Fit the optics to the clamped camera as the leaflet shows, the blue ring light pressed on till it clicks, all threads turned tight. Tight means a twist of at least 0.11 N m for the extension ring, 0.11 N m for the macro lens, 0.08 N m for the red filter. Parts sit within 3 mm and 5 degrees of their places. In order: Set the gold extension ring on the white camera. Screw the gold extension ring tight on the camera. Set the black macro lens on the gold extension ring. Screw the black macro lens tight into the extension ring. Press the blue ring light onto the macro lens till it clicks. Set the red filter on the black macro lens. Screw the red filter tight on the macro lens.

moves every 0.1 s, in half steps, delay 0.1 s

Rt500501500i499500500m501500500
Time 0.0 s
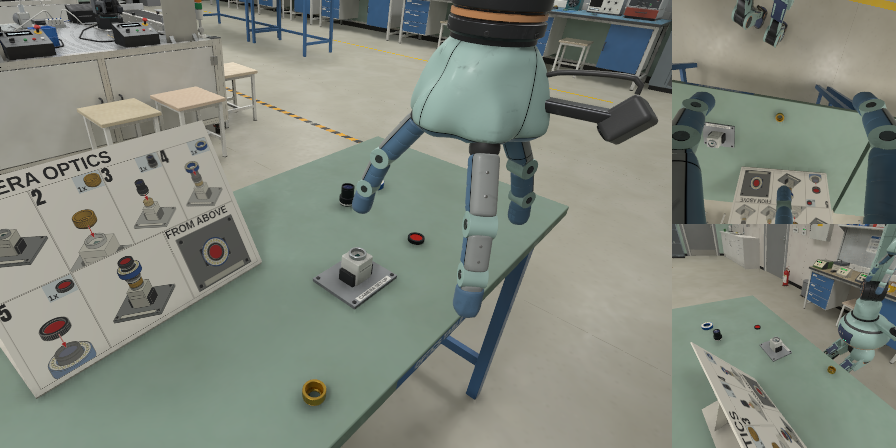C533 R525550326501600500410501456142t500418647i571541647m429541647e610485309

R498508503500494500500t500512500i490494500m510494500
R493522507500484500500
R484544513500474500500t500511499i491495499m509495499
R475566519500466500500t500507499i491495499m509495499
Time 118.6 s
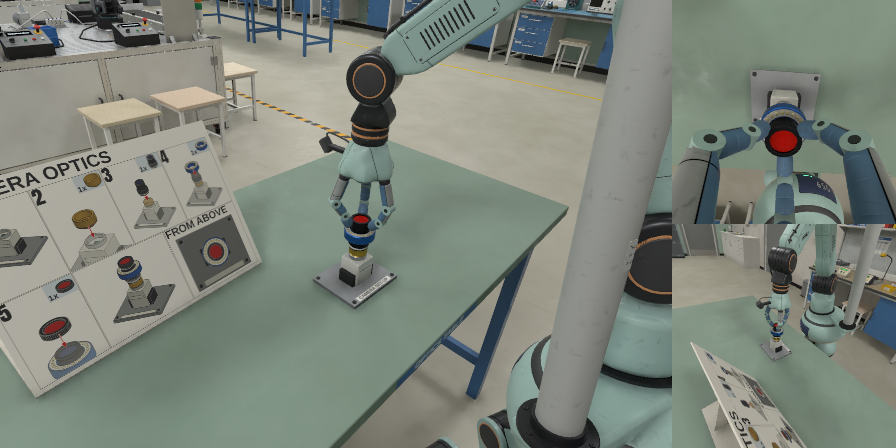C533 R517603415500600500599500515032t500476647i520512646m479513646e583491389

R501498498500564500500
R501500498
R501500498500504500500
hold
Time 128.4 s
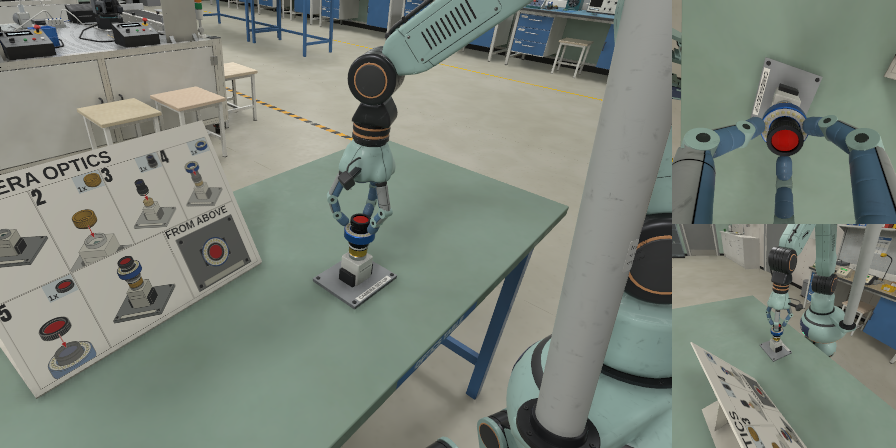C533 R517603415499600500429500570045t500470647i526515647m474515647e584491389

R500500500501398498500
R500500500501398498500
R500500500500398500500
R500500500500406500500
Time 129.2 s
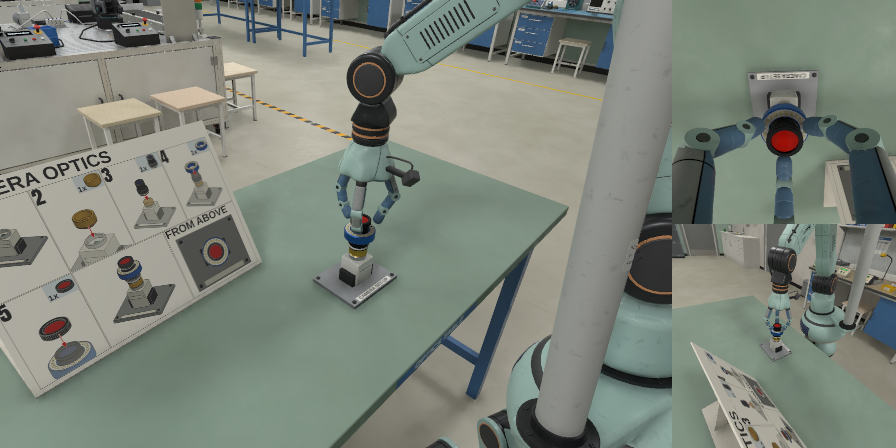C533 R517603415500600500403500474045t500470647i526515647m474515647e584491389

R500500500500504500500t500506500i496498500m504497500
R500500500500506500500
R500500500500516500500t500506500i496498500m504497500
R500500500500530500500t500506500i496498500m504498500
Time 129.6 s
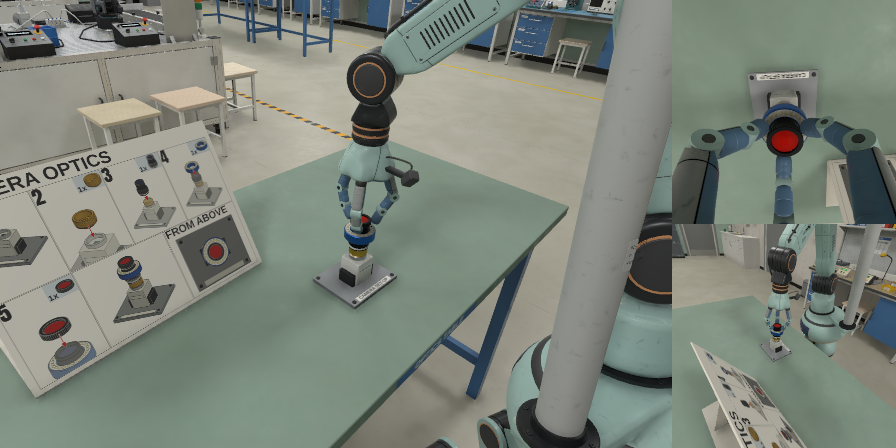C533 R517603415500600500402500480036t500475647i523513647m477513647e584491389

R500500500500554500500t500501500i495498500m501500500
R498500499500576500500t500504498i495497498m505497498
R498500499500590500500t500508496i490494495m510493495
R499500502500598500500t500513495i486492493m514491493
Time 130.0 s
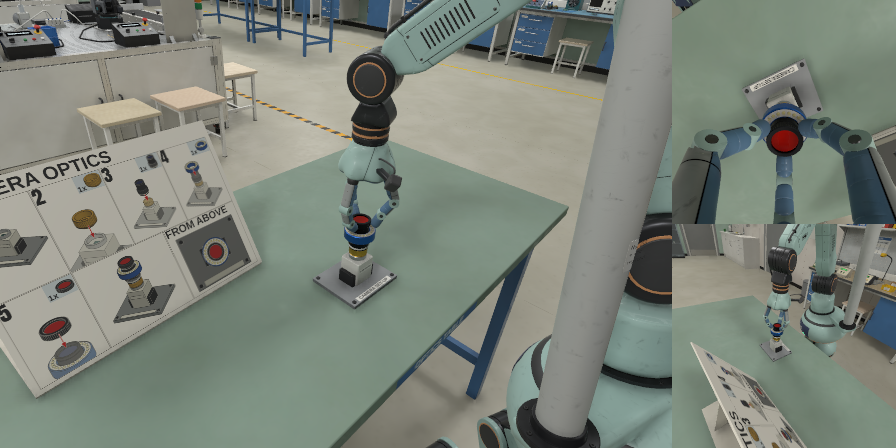C533 R517603415500600500406500533034t500476647i522512647m478513646e584491389

R499500502500598500500t500512495i487493494
R500500500499600502500i487494494
R500500500499600502500
R502498501500600500500
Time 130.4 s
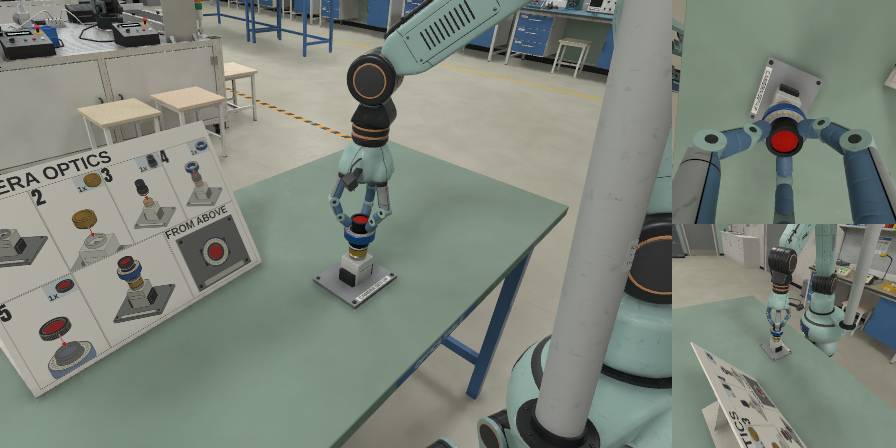C533 R517603415500600500453500588032t500477647i521512646m479513646e584491389

R499498502500602500500
R499500502500600500500
R502500501500586500500
R502498501500572500500
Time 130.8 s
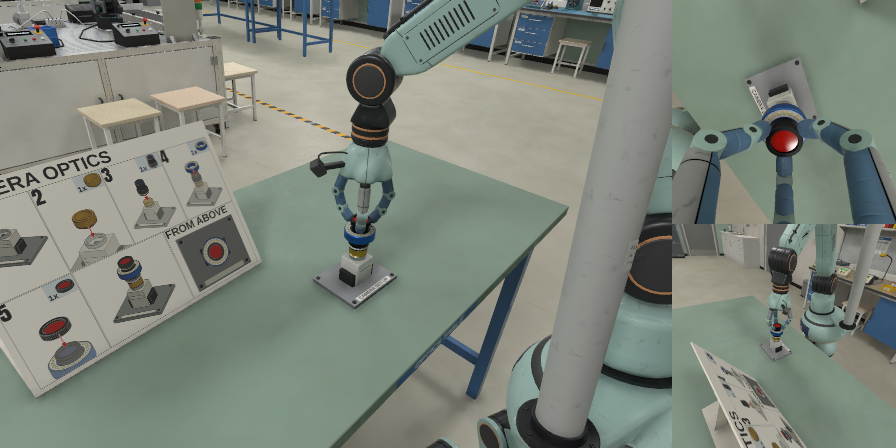C533 R517603415500600500522500597032t500476647i522511646m479513646e583491389

R502498501500568500500m511490494
R501500503500568500500i485496494
R499500502500568500500
R500498500500564500500
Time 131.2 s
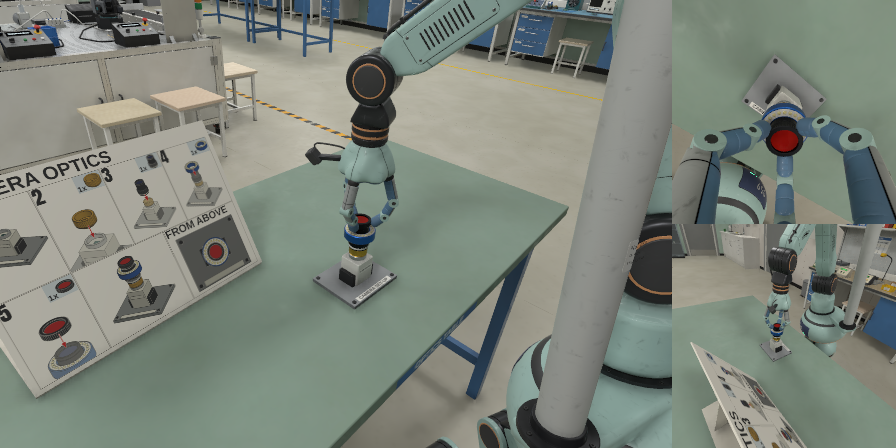C533 R516603415500600500567500574032t500477647i523509646m480514646e583491389

R502498501500548500500i484500495m510488495
R502500501500480500500
Ri483504495m508485495
hold
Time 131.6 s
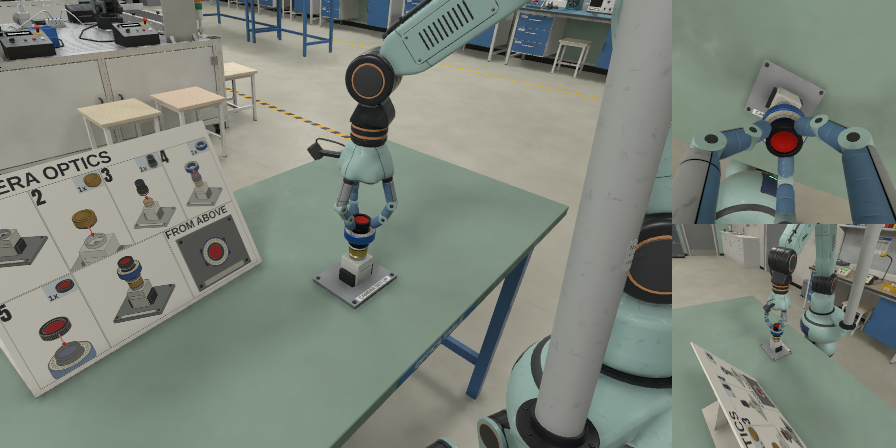C533 R516603415500600500569500572032t500477646i522509646m478513646e583491389

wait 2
R503500499t500506498i492499498m506493497
R503496499t500501500i499500500m501499500
R503486499t500498500i502501500m498501500
R503472499t500496500i503502500m497502500
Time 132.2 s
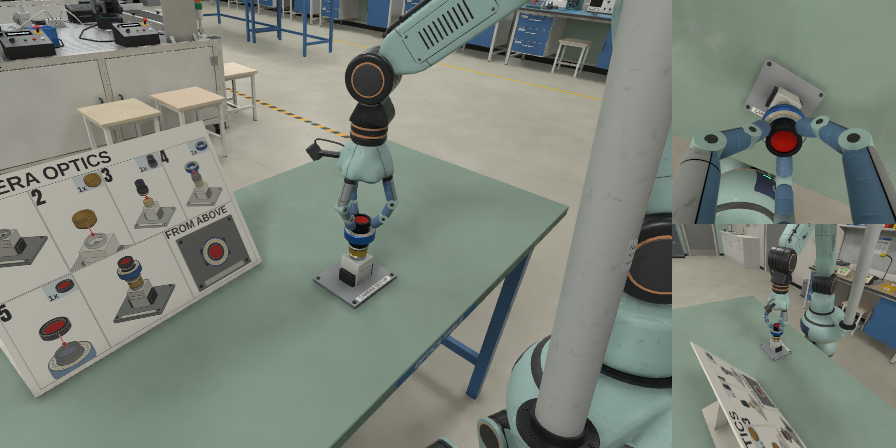C533 R516602415500600500569500572035t500475647i523510646m477514647e584491389

R504450498t500491499i507505499m492504499
R508432496t500479500i517512501m483510500
R520422489t500478500i519513501m482510500
R531426483
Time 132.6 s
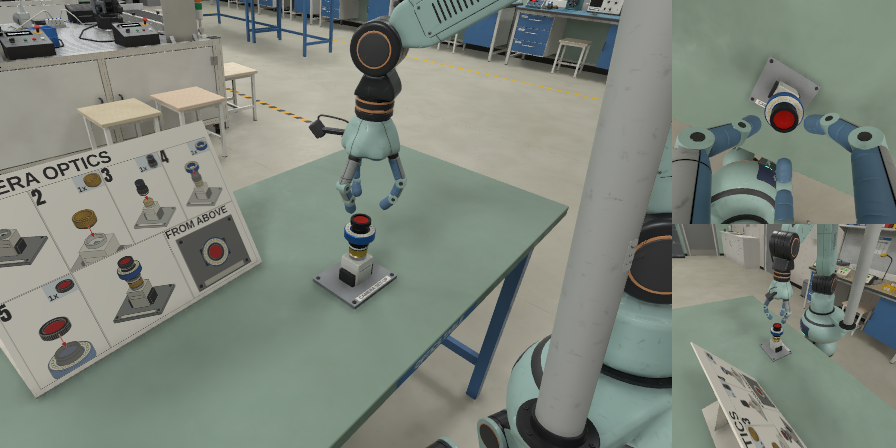C533 R519589414500600501569500573069t500457647i536519647m463521647e592488385

R534438482i508506500
R529452486498500499500
R520468489
R512480494
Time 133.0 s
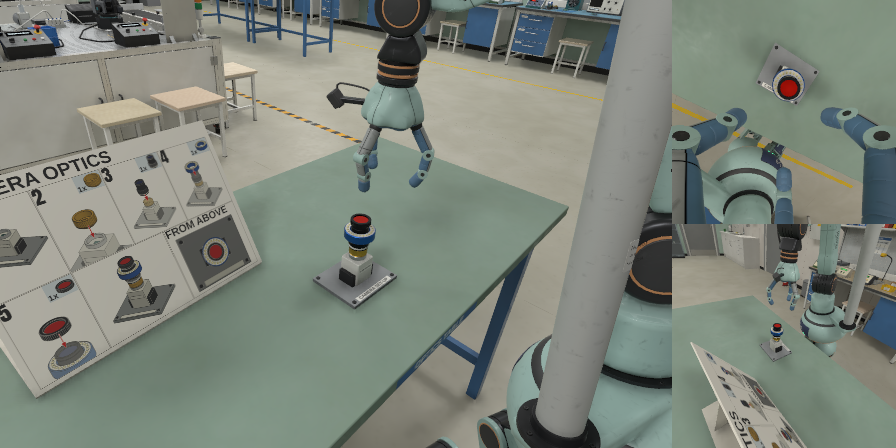C533 R525577411500600500569500573084t500450647i544525647m457525647e602486381

hold
R501498498
hold
hold
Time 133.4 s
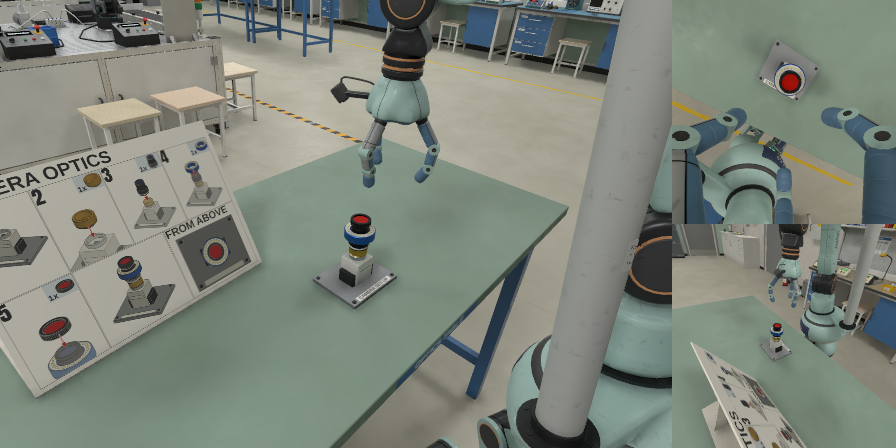C533 R525576410500600500569500573084t500450647i544525647m457525647e602486380

hold
hold
hold
hold
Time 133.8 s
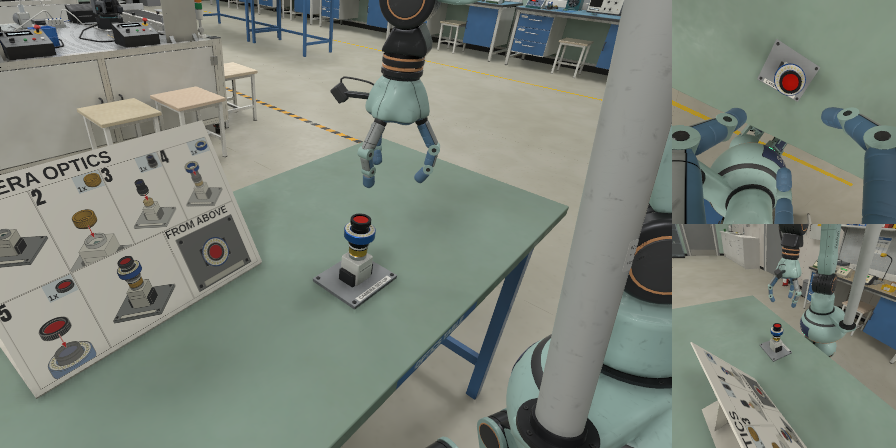C533 R525576410500600500569500573084t500450647i544525647m457525647e602486381

hold
hold
hold
hold
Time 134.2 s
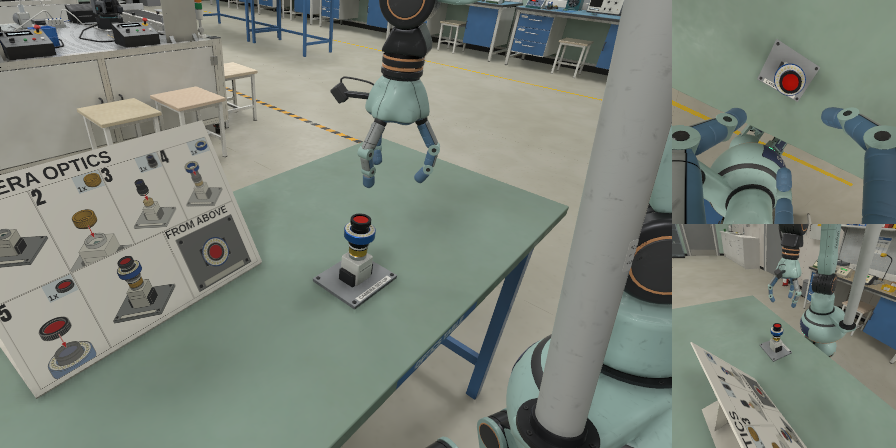C533 R525576410500600500569500573084t500450647i544525647m457525647e602486381

done
